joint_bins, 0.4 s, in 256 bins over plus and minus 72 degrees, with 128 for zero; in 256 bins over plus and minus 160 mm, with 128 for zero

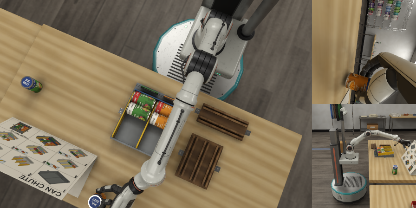R joints 0 46 60 -78 32 1, 945 -156 68, 30 -81 -51, 94 34 0, 47, tips 22 32 177, 34 100 178, 9 101 177, -14 57 85, -30 57 77. Torso joints 338. Base. Camera 669 -35 1220, -15 -6 -99, -40 92 1

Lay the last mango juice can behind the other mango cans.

131 120 118 178 141 87 60 128 128 128 128 128 128 128 128 128 127 128 126 128 129 126 128 128 128 128
